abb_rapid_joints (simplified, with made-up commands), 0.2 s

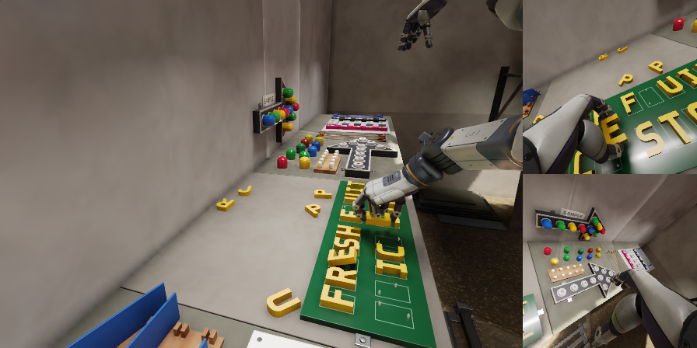R joints 99 10 -76 100 -117 102 -96, 516 58 461, 0 0 -100, 100 0 0, 96, tips 15 -12 123, 21 106 124, 4 106 125, -13 107 122, -28 104 102. L joints -63 30 3 136 -24 -58 104, 204 358 63, 21 -13 -97, -50 -86 0, 50, tips 15 -14 124, 23 -80 125, 6 -80 125, -10 -43 56, -22 -42 51. Torso joints 883. Base. Camera -345 784 413, 91 -22 -34, -25 -97 -3
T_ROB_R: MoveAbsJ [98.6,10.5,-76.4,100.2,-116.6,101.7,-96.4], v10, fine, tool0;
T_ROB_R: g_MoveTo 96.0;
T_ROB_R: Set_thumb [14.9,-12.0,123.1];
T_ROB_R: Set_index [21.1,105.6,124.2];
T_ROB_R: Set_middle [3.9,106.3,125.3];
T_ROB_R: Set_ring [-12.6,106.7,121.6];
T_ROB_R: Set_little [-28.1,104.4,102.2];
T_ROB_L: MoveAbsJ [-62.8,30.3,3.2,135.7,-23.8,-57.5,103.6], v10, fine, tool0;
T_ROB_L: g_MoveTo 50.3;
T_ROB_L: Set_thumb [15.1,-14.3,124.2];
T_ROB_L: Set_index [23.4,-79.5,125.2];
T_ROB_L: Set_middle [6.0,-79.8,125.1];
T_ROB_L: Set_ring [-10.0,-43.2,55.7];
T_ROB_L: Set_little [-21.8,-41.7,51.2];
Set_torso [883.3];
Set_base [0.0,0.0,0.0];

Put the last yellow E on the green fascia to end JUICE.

T_ROB_R: MoveAbsJ [98.7,10.7,-76.2,100.4,-116.4,101.8,-96.5], v10, fine, tool0;
T_ROB_L: MoveAbsJ [-66.7,20.7,7.7,135.4,-22.8,-48.3,94.2], v200, fine, tool0;
T_ROB_L: g_MoveTo 35.6;
T_ROB_L: Set_thumb [16.2,-30.2,122.2];
T_ROB_L: Set_index [22.7,-70.5,124.3];
T_ROB_L: Set_middle [6.6,-72.8,123.7];
T_ROB_L: Set_ring [-10.1,-43.5,55.5];
T_ROB_L: Set_little [-21.1,-40.9,51.9];
Set_torso [881.8];
